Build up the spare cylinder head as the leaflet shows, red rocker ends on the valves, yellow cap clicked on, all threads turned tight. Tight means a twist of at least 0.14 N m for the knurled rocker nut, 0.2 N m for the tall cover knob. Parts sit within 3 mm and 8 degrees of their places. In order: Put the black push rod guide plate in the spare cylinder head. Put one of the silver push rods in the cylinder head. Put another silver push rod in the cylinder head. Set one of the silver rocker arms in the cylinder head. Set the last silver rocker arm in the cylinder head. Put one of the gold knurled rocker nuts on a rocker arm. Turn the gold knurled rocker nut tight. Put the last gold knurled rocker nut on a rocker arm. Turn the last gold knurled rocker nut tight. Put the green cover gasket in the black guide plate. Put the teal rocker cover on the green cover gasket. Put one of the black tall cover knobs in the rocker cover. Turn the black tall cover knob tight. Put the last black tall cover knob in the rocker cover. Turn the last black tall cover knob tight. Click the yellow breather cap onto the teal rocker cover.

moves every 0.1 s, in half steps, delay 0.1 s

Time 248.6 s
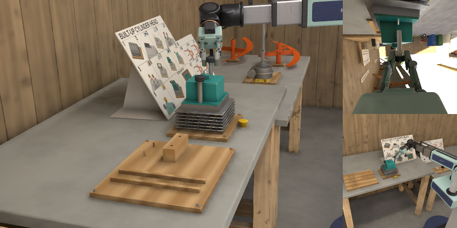C519 R529569574493544410600500492022e558544623

R497520490
R497524492
R500524496
R500522498
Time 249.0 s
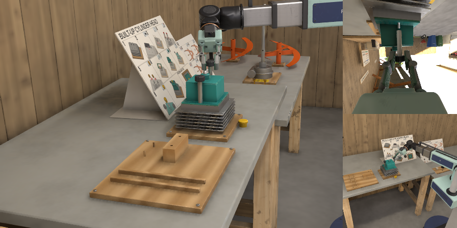C519 R529572572493544411600500492022e558546622

R500516500
R500510500
R500506500
hold
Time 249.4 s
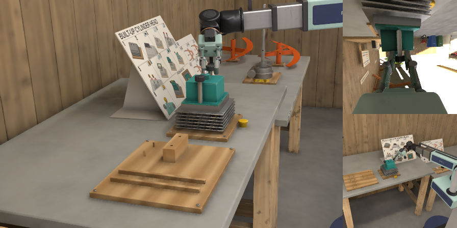C519 R529575572492544411600500492022e558548622

hold
R500504500500500500511
hold
hold
R500500500
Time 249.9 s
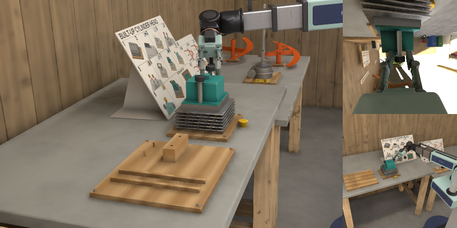C519 R529575572492544411600500492033e558548622

R500498500504498500500
R500498500508496499500
R500498500518492499500
R500496498530486500500
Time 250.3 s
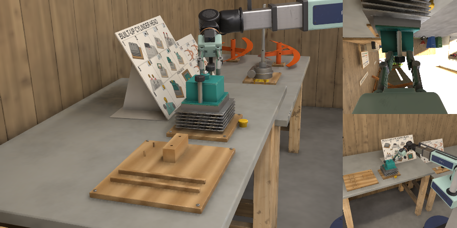C519 R529575572494547412600500494033e557547621

R498494498544480501500
R498494496556474502500
R498494496562470503500
R498494496567468505500
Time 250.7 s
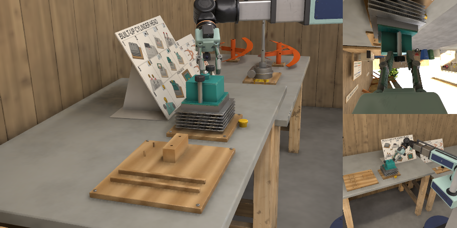C519 R529574572504569428600501506033e552536614

R500492496567468507500
R500492494567470509500
R500494494567470513500
R500496494567470517500
